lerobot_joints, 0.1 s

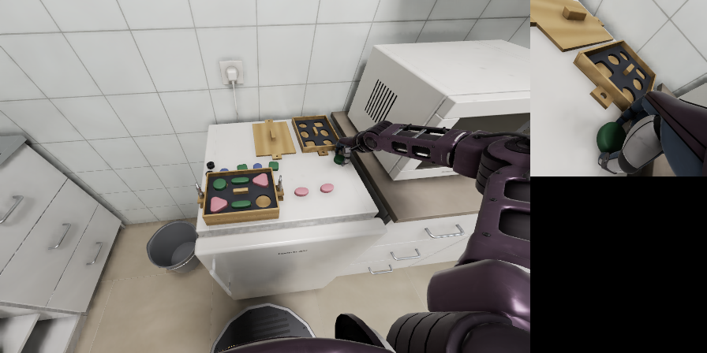R joints 94 60 -121 77 81 -28 26, 580 -373 16, 1 0 -100, 100 2 1, 26, tips 13 12 104, 13 65 105, 5 37 62, -9 34 55, -18 33 50. Torso joints 647. Base. Camera 127 -16 514, 63 -11 -77, -17 -99 0
{"j1.pos": 94.4, "j2.pos": 60.1, "j3.pos": -121.5, "j4.pos": 77.4, "j5.pos": 81.4, "j6.pos": -28.1, "j7.pos": 26.2, "grip.pos": 32, "thumb_x.pos": 12.8, "thumb_y.pos": 12.2, "thumb_z.pos": 104.4, "index_x.pos": 12.6, "index_y.pos": 65.4, "index_z.pos": 105.5, "middle_x.pos": 5.5, "middle_y.pos": 36.5, "middle_z.pos": 61.9, "ring_x.pos": -8.6, "ring_y.pos": 33.7, "ring_z.pos": 55.5, "little_x.pos": -17.6, "little_y.pos": 33.0, "little_z.pos": 49.9, "t1.pos": 647.1, "forward.pos": 0.0, "left.pos": 0.0, "turn_left.pos": 0.0}

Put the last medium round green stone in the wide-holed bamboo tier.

{"j1.pos": 94.4, "j2.pos": 60.1, "j3.pos": -121.5, "j4.pos": 77.4, "j5.pos": 81.3, "j6.pos": -28.1, "j7.pos": 26.3, "grip.pos": 11, "thumb_x.pos": 12.7, "thumb_y.pos": 21.7, "thumb_z.pos": 103.5, "index_x.pos": 13.5, "index_y.pos": 54.5, "index_z.pos": 103.6, "middle_x.pos": 5.5, "middle_y.pos": 36.5, "middle_z.pos": 59.9, "ring_x.pos": -8.6, "ring_y.pos": 33.7, "ring_z.pos": 53.5, "little_x.pos": -17.6, "little_y.pos": 33.0, "little_z.pos": 47.9, "t1.pos": 647.1, "forward.pos": 0.0, "left.pos": 0.0, "turn_left.pos": 0.0}
